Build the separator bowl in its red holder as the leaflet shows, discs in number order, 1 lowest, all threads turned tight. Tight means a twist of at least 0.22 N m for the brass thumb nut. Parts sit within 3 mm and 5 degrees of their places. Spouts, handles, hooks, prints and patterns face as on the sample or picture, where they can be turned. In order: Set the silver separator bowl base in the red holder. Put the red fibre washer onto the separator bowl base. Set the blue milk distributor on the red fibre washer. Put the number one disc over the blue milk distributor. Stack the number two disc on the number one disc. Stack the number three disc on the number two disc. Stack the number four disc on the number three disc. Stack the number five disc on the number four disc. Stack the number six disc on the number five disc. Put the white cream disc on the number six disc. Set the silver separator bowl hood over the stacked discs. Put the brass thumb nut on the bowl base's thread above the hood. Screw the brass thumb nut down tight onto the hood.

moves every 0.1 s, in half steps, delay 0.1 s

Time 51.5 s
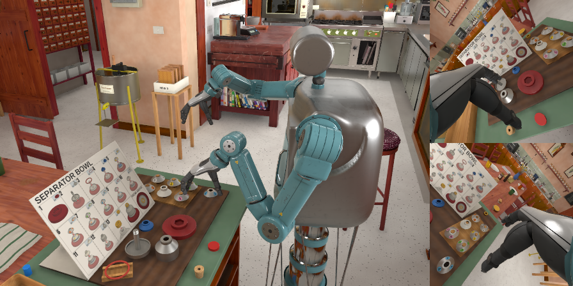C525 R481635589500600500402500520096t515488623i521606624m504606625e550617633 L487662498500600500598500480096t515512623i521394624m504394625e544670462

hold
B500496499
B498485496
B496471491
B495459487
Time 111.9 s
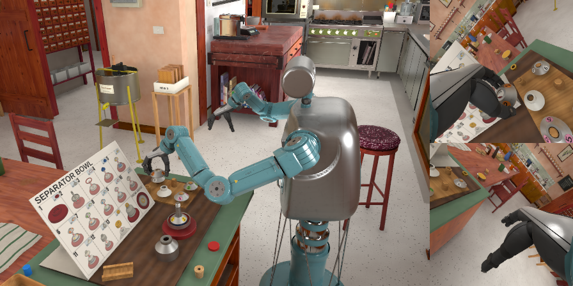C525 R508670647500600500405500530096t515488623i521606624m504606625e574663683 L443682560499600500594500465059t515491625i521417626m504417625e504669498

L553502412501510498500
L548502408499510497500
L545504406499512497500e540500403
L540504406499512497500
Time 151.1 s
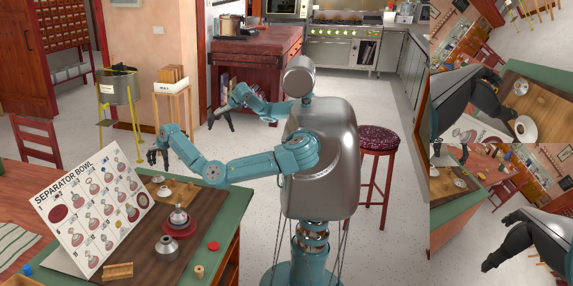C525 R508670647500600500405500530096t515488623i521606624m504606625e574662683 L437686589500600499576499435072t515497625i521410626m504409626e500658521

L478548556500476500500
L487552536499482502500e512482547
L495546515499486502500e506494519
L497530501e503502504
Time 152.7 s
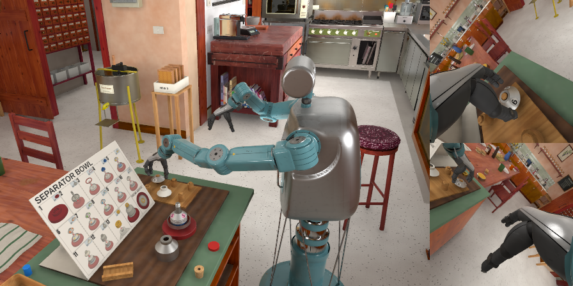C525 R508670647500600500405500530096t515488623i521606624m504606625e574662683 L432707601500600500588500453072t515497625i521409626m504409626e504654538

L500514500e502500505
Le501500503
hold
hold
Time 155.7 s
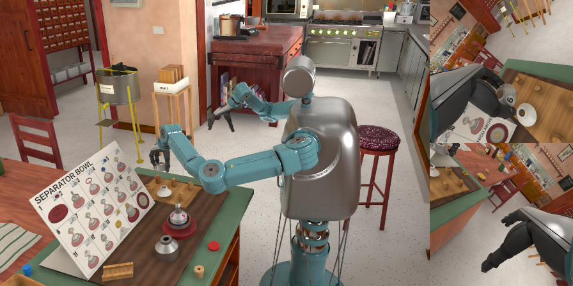C525 R508670647500600500405500530096t515488623i521606624m504606625e574662683 L442682576499600500566501425059t516491625i521417626m504417626e497651499

L535502399499520497500
L535502399499520497500
L537502400501518498500
L537502400501518498500
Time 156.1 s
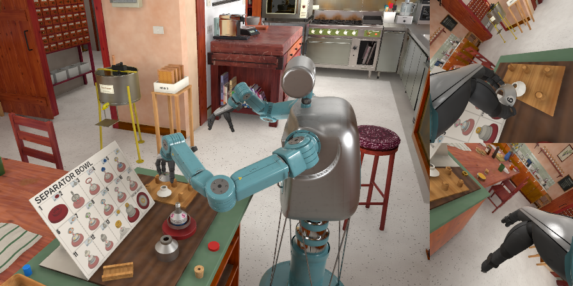C525 R508670647500600500405500530096t515488623i521606624m504606625e574662683 L450682554499600500555500416059t516491625i521417626m504417626e503653478

L535502399499520497500
L534502401499520497500
L532508409500520500500
L527516420500520500500
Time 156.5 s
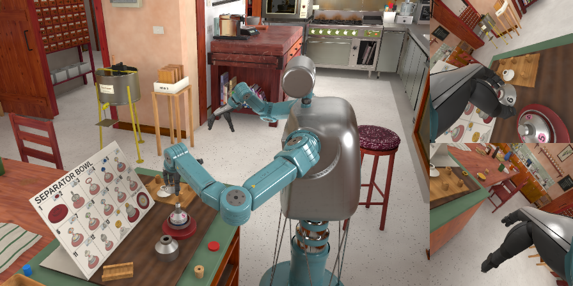C525 R508670647500600500405500530096t515488623i521606624m504606625e574662683 L458682533500600500542500409059t516491625i521417626m504417626e514651460

L519526445499516497500
L509532469499510497500
L504522487
hold
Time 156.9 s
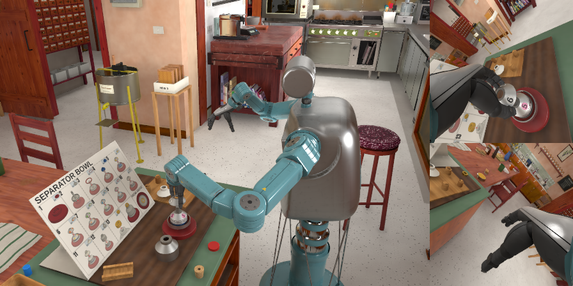C525 R508670647500600500405500530096t515488623i521606624m504606625e574662683 L463687521500600500531500405059t516491625i521417626m504417626e521649451

hold
hold
Lt499494499
hold
hold
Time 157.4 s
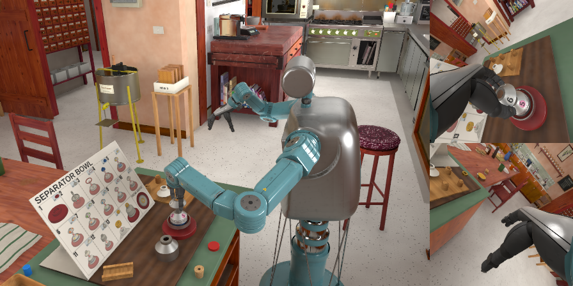C525 R508670647500600500405500530096t515488623i521606624m504606625e574662683 L463688520500600500531500405059t515490625i521417626m504417626e522650451

hold
L500502500500492500500
L500502500502484501500
L500502500502478501500
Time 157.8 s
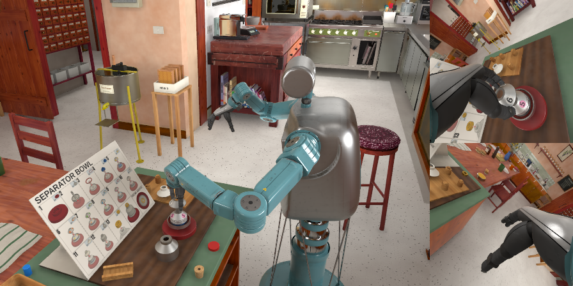C525 R508670647500600500405500530096t515488623i521606624m504606625e574662683 L463688520500600500535500406059t515490624i521417626m504417626e523649450

L500502500500474500500
L500502500500472500500
L499500502500472500500
L500502500500478500500
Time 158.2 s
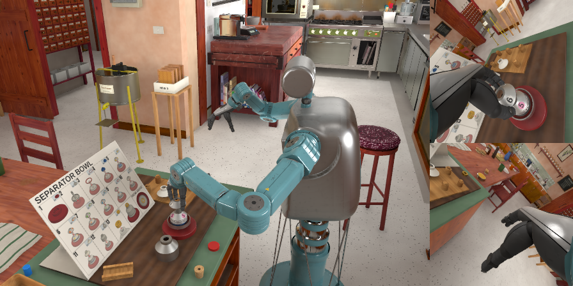C525 R508670647500600500405500530096t515488623i521606624m504606625e574662683 L463688520500600500552500415059t515490624i521417626m504417626e524648448

L500504500500486500500
L500510500500492500500
L500516500
L500520500
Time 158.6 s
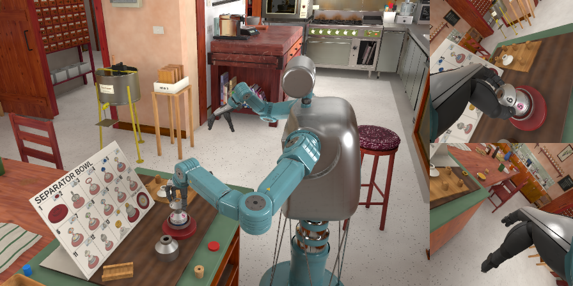C525 R508670647500600500405500530096t515488623i521606624m504606625e574662683 L463689520500600500560500420059t515490624i521417626m504417626e525648448

L500524500
L500534500e504502497
L500540500
L498534499
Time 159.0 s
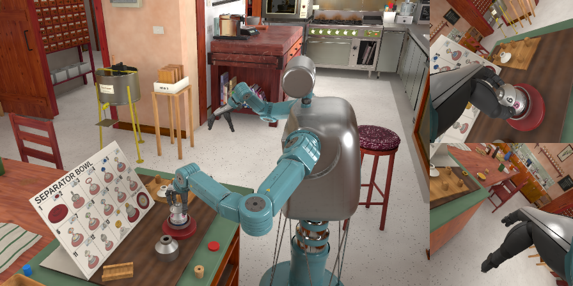C525 R508670647500600500405500530096t515488623i521606624m504606625e574662683 L463695520500600500560500420059t515490624i521417626m504417626e526649448

L500526500t501494500
L500512500
hold
hold
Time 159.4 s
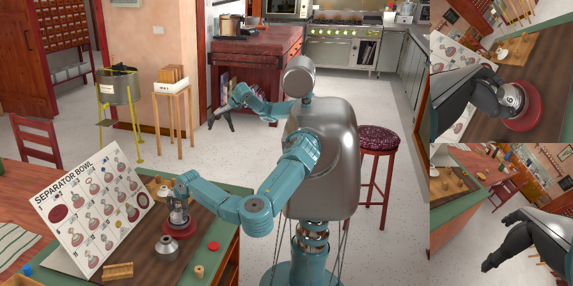C525 R508670647500600500405500530096t515488623i521606624m504606625e574662683 L463701520500600500560500420059t515490624i521417626m504417626e526650448

Lt500495500m500503499
Lt500498500i500501500m500501500
L500500500500502500500t500501500i500499500m500499500
Lt500501500i500498500m500498500
